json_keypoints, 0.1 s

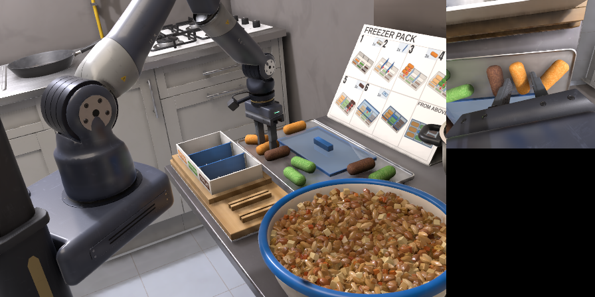R 552 -104 792, 0 0 -100, 38 92 0, 41. Base. Camera -454 -709 1347, 72 55 -43, 54 -83 -14
{"arm": {"points": [552.0, -104.7, 912.3, 540.5, -132.5, 792.3, 563.7, -76.2, 792.4]}, "base": [0.0, 0.0, 0.000]}

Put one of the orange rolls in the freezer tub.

{"arm": {"points": [552.0, -104.6, 912.3, 544.5, -122.8, 792.3, 559.8, -85.9, 792.4]}, "base": [0.2, 0.1, 0.000]}
